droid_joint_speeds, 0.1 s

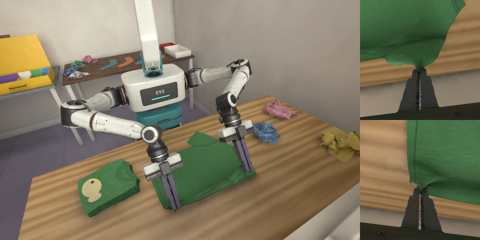R joints 111 29 -111 89 -103 61 -117, 651 -134 860, 58 2 -81, -5 100 0, 5. L joints 114 31 -109 88 -104 65 -117, 662 158 908, 63 1 -78, -1 100 0, 4. Torso joints 194. Base. Camera 964 -215 1450, -76 29 -59, 40 91 -6

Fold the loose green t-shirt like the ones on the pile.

[0.10, 0.21, -0.07, 0.57, -0.49, -0.03, 0.54, 0.95, 0.18, 0.23, -0.02, 0.71, -0.26, 0.16, 0.49, 0.95, 0.000, 0.000, 0.000, 0.00]
